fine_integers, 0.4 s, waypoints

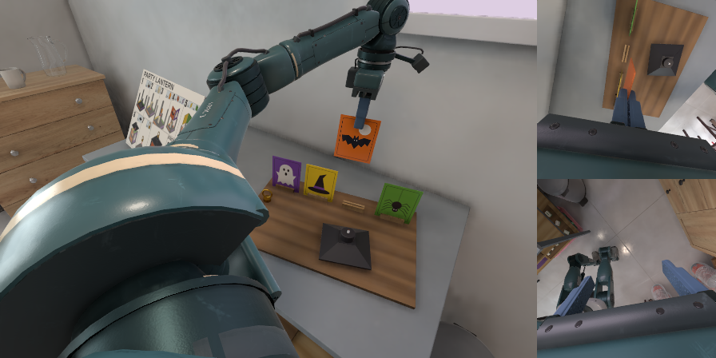R 270 -353 1143, 0 0 -100, 0 -100 0, 110. L 502 484 1073, -1 1 -100, -78 -62 0, 1. Base. Head 64 37. Camera 68 78 1330, 35 72 -60, 90 -44 0
27040,-35341,114271,-31369,-10,30,11000,50162,48432,107337,-28244,13664,151,90,0,0,0,11114,6439

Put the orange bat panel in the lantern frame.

26995,-35310,114308,-31371,-9,25,11000,35737,56993,107360,-27571,14919,182,18,-5,4,1,11096,6443
